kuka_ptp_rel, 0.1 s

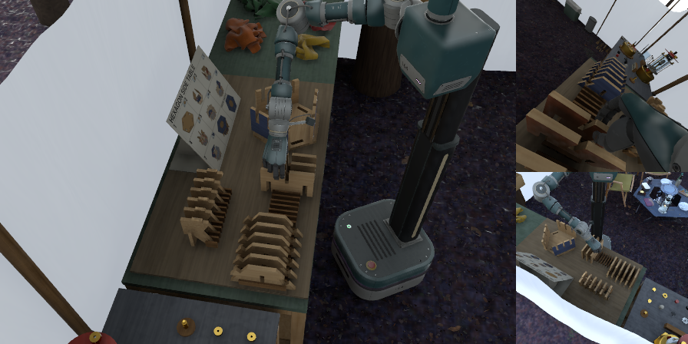R joints 75 39 -111 96 70 -25 6, 512 -24 936, -1 0 -100, 50 87 0, 15, tips 15 32 125, 24 62 125, 6 62 126, -10 40 66, -22 39 60. Torso joints 862. Base. Camera 879 916 2191, -18 -60 -78, -94 34 -4

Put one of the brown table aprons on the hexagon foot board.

GRIP(0.0)
SET_thumb({thumb_x 0.0, thumb_y 2.3, thumb_z 0.0})
SET_index({index_x 0.0, index_y -2.7, index_z 0.1})
SET_middle({middle_x 0.0, middle_y -3.7, middle_z 0.1})
